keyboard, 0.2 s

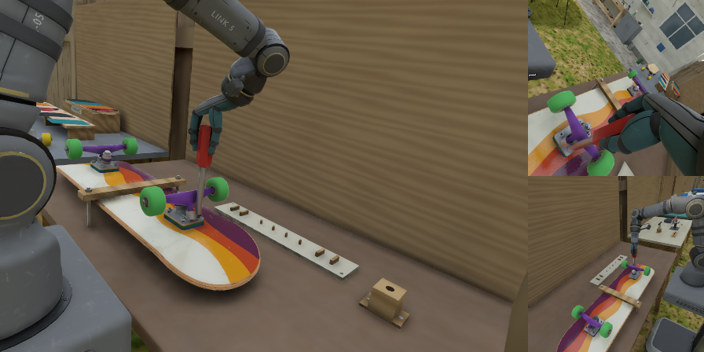R -100 133 615, 0 100 0, -88 0 48, 23, tips 12 24 106, 18 60 107, 3 61 108. Base. Camera 377, 4 28 96, 99 -14 0

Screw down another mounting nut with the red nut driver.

> a3 r27 q2 x15
